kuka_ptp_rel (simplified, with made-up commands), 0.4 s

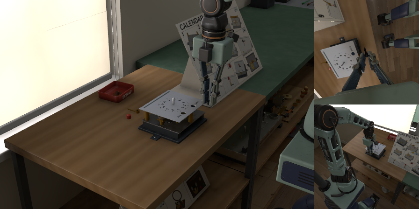R joints -29 3 -26 129 2 47 92, 368 21 120, 1 0 -100, -100 1 -1, 13. Torso joints 276. Base. Camera -144 1004 671, 51 -72 -46, -82 -58 0

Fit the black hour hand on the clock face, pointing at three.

PTP_REL {A1 2.40, A2 11.33, A3 1.16, A4 -16.50, A5 5.42, A6 6.29, A7 -2.13}
GRIP(0.0)
